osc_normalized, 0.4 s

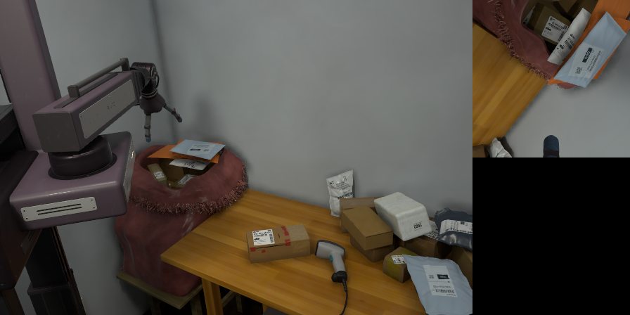R 209 572 482, 4 47 -88, 50 75 43, 142, tips 0 -82 147, 71 41 147, -71 41 147. Camera 308 -1003 989, 11 91 -40, 98 -16 -10

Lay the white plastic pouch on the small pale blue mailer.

[0.679, -0.099, 0.147, 0.259, 0.008, -0.255, -1.00, 0.000, 0.000, 0.000, 0.000, 0.000, 0.000, 0.000, 0.000, 0.000]
